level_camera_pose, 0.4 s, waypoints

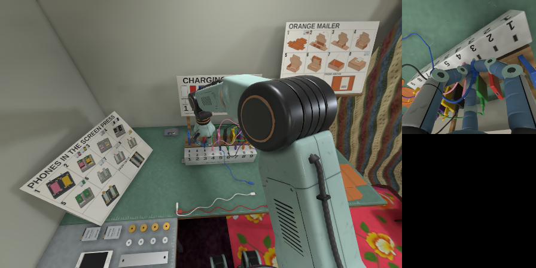R 27 536 463, 11 99 -1, -48 6 87, 2, tips 0 -2 146, 16 8 143, -3 7 147. Base. Camera 695, 0 71 71, 100 0 0
R507634366511599499452506587002t500500500i500500500m500500500 B500500500

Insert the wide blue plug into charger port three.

R507642371511599500451505587025t500522484i478488486m527479474
